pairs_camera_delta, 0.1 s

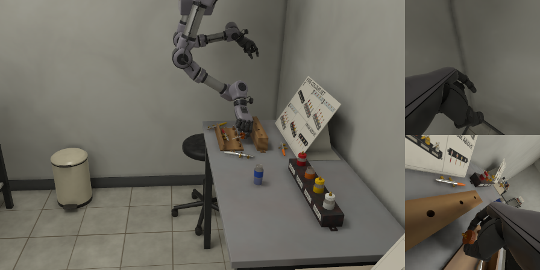R 194 -1 1896, -19 94 30, 42 35 -84, 15, tips 13 24 124, 22 64 125, 5 44 64, -12 42 57, -27 39 52. L 319 -491 2457, 38 92 13, -56 34 -75, 28, tips 15 -17 125, 23 -76 126, 5 -43 74, -11 -40 66, -27 -38 59. Base. Camera 826, 1 -91 -42

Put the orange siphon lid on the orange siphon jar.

R: position x=+5 y=-15 z=-10 rotation rx=-2.4 ry=-6.1 rz=+1.3 grip=-14 thumb thumb_x=+3 thumb_y=+17 thumb_z=-5 index index_x=-1 index_y=-17 index_z=-6 middle middle_x=+0 middle_y=+1 middle_z=-1 ring ring_x=+0 ring_y=+2 ring_z=-1 little little_x=+0 little_y=+1 little_z=-1 | L: position x=+0 y=+0 z=+0 grip=-1 thumb thumb_x=+0 thumb_y=+0 thumb_z=+0 index index_x=+0 index_y=+0 index_z=+0 middle middle_x=+0 middle_y=+0 middle_z=-1 ring ring_x=+0 ring_y=+0 ring_z=+0 little little_x=+0 little_y=+0 little_z=+0 | base forward=+0 left=+0 turn_left=+0.0
